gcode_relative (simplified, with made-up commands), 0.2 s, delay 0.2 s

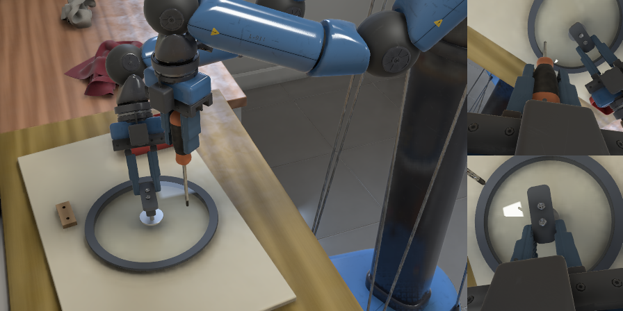R 527 -219 80, 29 51 -81, 87 -50 0, 26. L 509 -124 230, 0 0 -100, 14 -99 0, 29. Base. Camera 972 492 801, -54 -57 -62, -72 69 -1

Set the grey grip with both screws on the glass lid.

T1 G91 G1 X-0.3 Y0.4 Z-2.8 A0.0 B0.0 C0.0 S0.1
T2 G91 G1 X0.0 Y0.0 Z0.0 A0.0 B0.0 C0.0 S19.4
